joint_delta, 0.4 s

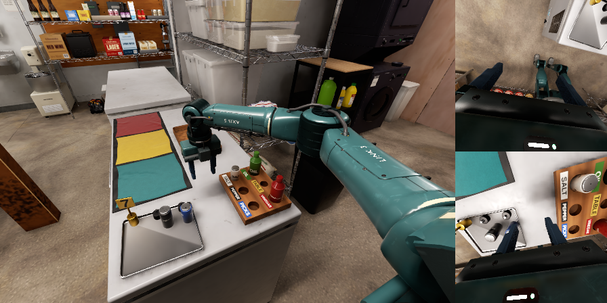R joints 86 24 -91 65 -92 86 -138, 578 -157 980, 0 0 -100, -1 -100 0, 55. L joints 131 73 -103 121 -66 106 -129, 333 311 1184, 0 -1 -100, 1 -100 1, 110. Torso joints 459. Base. Head -24 36. Camera 110 -36 1404, 74 -33 -58, -41 -91 0

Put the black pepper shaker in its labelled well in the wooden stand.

R493426493525490494544500 L493506495509491491500500 T508 B500500500
